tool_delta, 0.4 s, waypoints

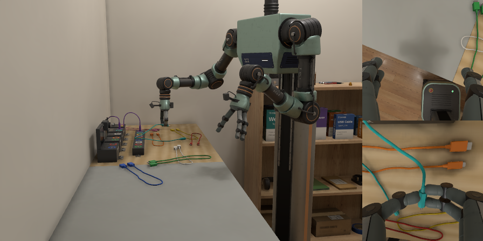R -92 371 1936, -1 99 -11, -16 11 98, 5, tips 0 -12 129, 12 11 129, -12 10 130. L 176 278 1331, -37 91 -17, -42 0 91, 126, tips 0 75 145, 12 -74 147, -12 -74 147. Base. Camera 1228, 0 17 99, 100 1 0

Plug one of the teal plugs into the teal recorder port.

R557471443520537459495t500519487i500484492m500482489 L500499500500499500500 B500500500
